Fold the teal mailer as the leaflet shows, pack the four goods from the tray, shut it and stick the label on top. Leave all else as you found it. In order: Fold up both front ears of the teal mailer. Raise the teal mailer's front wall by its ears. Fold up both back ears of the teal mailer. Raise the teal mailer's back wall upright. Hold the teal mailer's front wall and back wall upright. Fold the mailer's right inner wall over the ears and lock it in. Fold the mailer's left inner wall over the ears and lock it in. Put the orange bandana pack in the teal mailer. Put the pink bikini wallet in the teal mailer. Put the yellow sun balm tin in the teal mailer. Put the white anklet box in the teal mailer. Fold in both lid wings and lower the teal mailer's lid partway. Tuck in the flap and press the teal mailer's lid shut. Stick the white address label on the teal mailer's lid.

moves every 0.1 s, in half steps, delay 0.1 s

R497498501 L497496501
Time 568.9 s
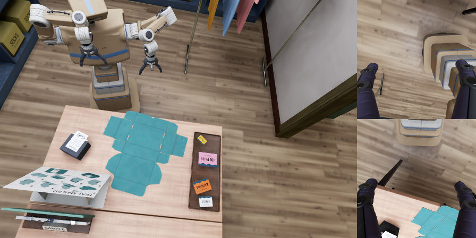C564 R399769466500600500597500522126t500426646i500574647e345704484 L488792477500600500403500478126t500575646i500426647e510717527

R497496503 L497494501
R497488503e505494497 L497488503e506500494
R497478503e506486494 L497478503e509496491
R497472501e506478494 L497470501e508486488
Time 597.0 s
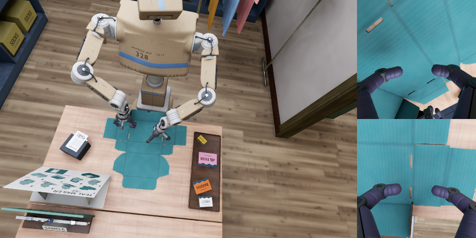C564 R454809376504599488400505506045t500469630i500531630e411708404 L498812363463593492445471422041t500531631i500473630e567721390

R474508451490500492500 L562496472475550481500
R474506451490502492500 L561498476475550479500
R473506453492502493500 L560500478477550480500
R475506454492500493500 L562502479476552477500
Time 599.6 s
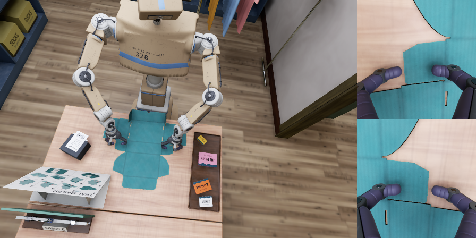C564 R443825353515596475402517506045t500469630i500531630e409722407 L528825349482596477402483505044t500531630i500470630e573720390

R501500504i500500501
hold
R501500503
R506500502i500501502 L495498503i500498502
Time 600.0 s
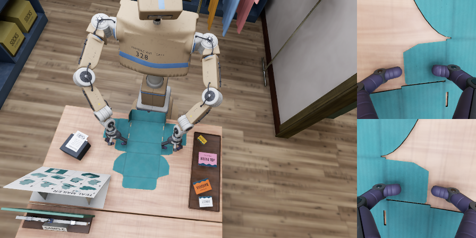C564 R443825353515596475402517505045t500469630i500530629e409722407 L528825349482596477402483505044t500531630i500470630e573720390

R509500503 L491498503
R511500504 L486500504
R514500503i500501502 L486500504i500499502
R514500503 L488500504
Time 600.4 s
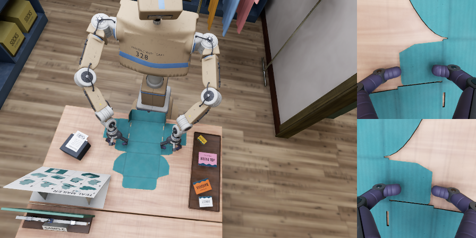C564 R445825353515596475401517505045t500469630i500530630e411722407 L526825349482596477402483505046t500531630i500469630e571720390

R513498504i500501503 L486498504
R513488504 L486488504
R511478504i500497502 L488478504i500503502
R512470502 L489468503i500506500
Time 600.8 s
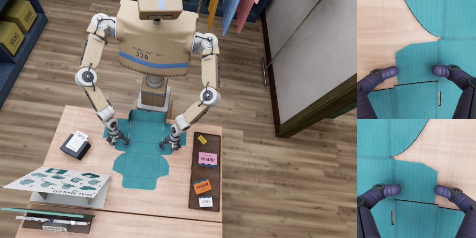C564 R447824353515596475401516505051t500469630i500536633e412721406 L524824349482596477402483505051t500531630i500463632e570720390

R516460503i500492498 L486460504i500508499
R522456503i500490497 L479456506i500510498
R531454502i500488496 L470456507i500512497
R539458503i500486496 L460456506i500514496
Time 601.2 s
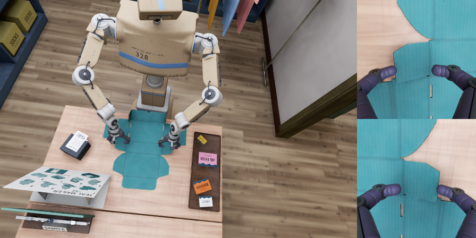C564 R449816353514596475401516505054t500469630i500539633e410717405 L522816349483596477402483505054t500531630i500461633e571715389

R548462501i500484495 L451462507i500516496
R556472502500500494500i500483496 L445472507501500504500i500517495
R560484503501500490500i500483497 L441484508501500509500i500517497
R558494504501500485500i500489500 L442492508501500515500i500512499
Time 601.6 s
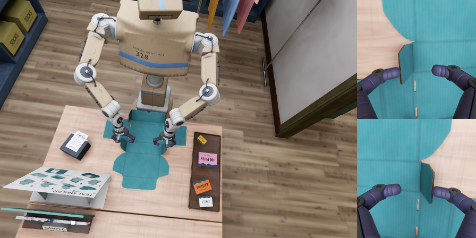C564 R458808352516595475402518505042t500469630i500527627e414712403 L513808349482595476402483505042t500531630i500472627e566710388

R552498503499500478500i500496502 L447496508501500522500i500504502
R547504503497500470500i500501503 L453504508501500530500i500499503
R539514503497500463500i500504503 L460516508503500537500i500497503
R527528503498500461500i500506503 L475528506502500539500i500494503
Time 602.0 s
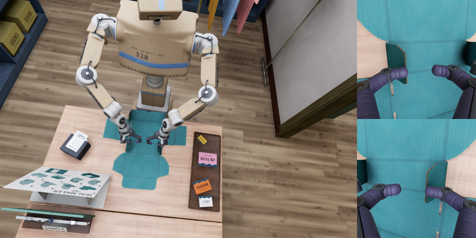C564 R469809352532591474406534505035t500469630i500520628e415715404 L501809350466591478406466505035t500531630i500480628e566714388

R514538503497500463500i500508503 L487536502500500538500i500493503
R508540503498500468500i500507502 L491538501501500534500i500493502
R506534502498500474500i500507502 L495532503500500525500i500493502
R503518503497500484500i500506502 L497520503499500515500i500494501
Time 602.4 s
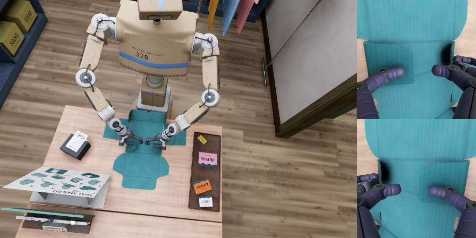C564 R473817352553580474417556505042t500469630i500527630e410726408 L497817350444580479418443504042t500531630i500473631e573725392

R501504504i500505501 Li500495501
L501498504499500502500i500496501
Ri500504500 L501498504
R499498502501502503500t500504500i500496500 L501494503501500498500i500497500
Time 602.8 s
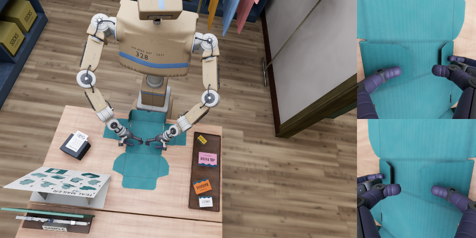C564 R474818352557578473420560504045t500469630i500530631e409730410 L497818350441578479420440504046t500531630i500469631e574729394

R492492497498504518500t500510500i500495500 L504472501499500485500
R485484493495504534500t500507500 L506444502499498470500
R478474490494504549500i500495500 L506432508510484472500i500500499
R470472490494504557500t500501500i500495500 L503436516522468480500
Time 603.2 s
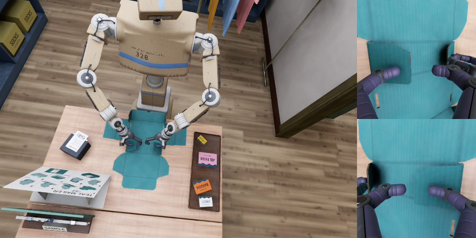C564 R471817350542586470411545505032t500476630i500525631e411726408 L498811350452585478413451502048t500531630i500467631e572722391

R461482489492504554500t500501500 L502450520528456492500i500502500
R455492489490502547500t500497500i500499500 L503462522531448502500i500502500
R453500495492502537500t500500499i500496498 L501468523534446507500i500502500
R456504500494502530500t500503498i500493497 L498470525535446508500
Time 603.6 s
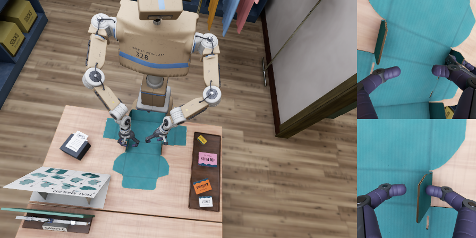C564 R462815347508593464401510505029t500476630i500521631e422718404 L499802354462591483417458463046t500531630i500468631e571715389

R472504503t500505498i500492497 L492478531535444508500
R490498505500500506500t500502501i500502501 L483488539534444507500
Ri500505502 L466506546534448507500
L451522558536446506500
